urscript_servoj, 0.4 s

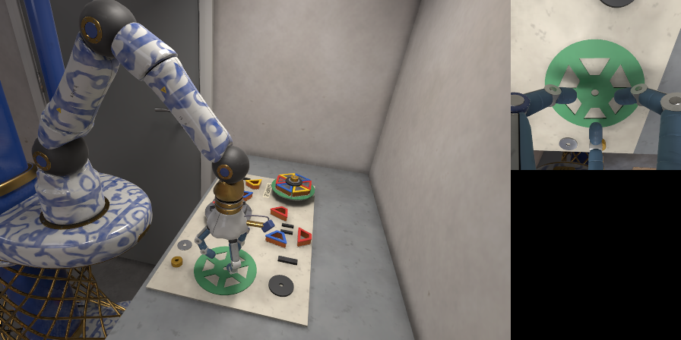R joints 4 28 0 112 -1 41 113, 484 -29 44, -1 -1 -100, -43 -90 1, 51, tips 0 -34 137, 29 16 135, -29 17 135. Torso joints 525. Base. Camera 624 -524 561, -15 87 -47, 97 21 8
servoj([0.0695, 0.4811, 0.0077, 1.9512, -0.0202, 0.7141, 1.9663])
rq_move(164)
set_thumb([0.000, -0.034, 0.137])
set_index([0.029, 0.016, 0.135])
set_middle([-0.029, 0.017, 0.135])
set_torso([0.525])
set_base([0.000, 0.000, 0.0000])

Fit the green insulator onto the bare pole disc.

servoj([0.0665, 0.4981, 0.0061, 1.9557, -0.0197, 0.6919, 1.9683])
rq_move(157)
set_thumb([0.000, -0.035, 0.137])
set_index([0.030, 0.018, 0.136])
set_middle([-0.030, 0.018, 0.136])
set_base([0.000, 0.000, -0.0001])
